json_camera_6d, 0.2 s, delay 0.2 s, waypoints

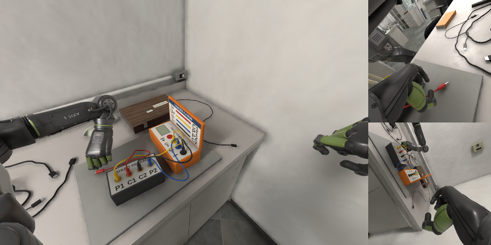R 307 74 306, 4 37 93, -79 -55 26, 14, tips 17 27 106, 17 68 108, 6 44 74, -10 40 66, -21 39 60. L -315 152 556, -10 78 62, 0 -62 78, 12, tips 17 -28 106, 17 -66 107, 6 -43 74, -10 -40 66, -22 -39 59. Base. Camera 1440, 0 -78 -63
{"right": {"position": [0.307, 0.074, 0.306], "rotation": [-0.609, 0.745, -0.273, -0.793, -0.553, 0.256], "gripper": 0.014, "thumb": [0.017, 0.027, 0.106], "index": [0.017, 0.068, 0.108], "middle": [0.006, 0.044, 0.074], "ring": [-0.010, 0.040, 0.066], "little": [-0.021, 0.039, 0.060]}, "left": {"position": [-0.315, 0.152, 0.556], "rotation": [-0.995, -0.077, -0.062, 0.000, -0.625, 0.781], "gripper": 0.012, "thumb": [0.017, -0.028, 0.106], "index": [0.017, -0.066, 0.107], "middle": [0.006, -0.043, 0.074], "ring": [-0.010, -0.040, 0.066], "little": [-0.022, -0.039, 0.059]}, "base": [0.000, 0.000, 0.000]}

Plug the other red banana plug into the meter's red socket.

{"right": {"position": [0.307, 0.074, 0.305], "rotation": [-0.609, 0.745, -0.273, -0.792, -0.554, 0.256], "gripper": 0.015, "thumb": [0.017, 0.026, 0.107], "index": [0.017, 0.067, 0.107], "middle": [0.006, 0.044, 0.073], "ring": [-0.010, 0.040, 0.065], "little": [-0.021, 0.039, 0.060]}, "left": {"position": [-0.316, 0.158, 0.559], "rotation": [-0.985, -0.087, -0.148, -0.063, -0.621, 0.781], "gripper": 0.011, "thumb": [0.017, -0.028, 0.106], "index": [0.017, -0.066, 0.108], "middle": [0.006, -0.043, 0.074], "ring": [-0.010, -0.040, 0.066], "little": [-0.021, -0.039, 0.060]}, "base": [0.000, 0.000, 0.000]}
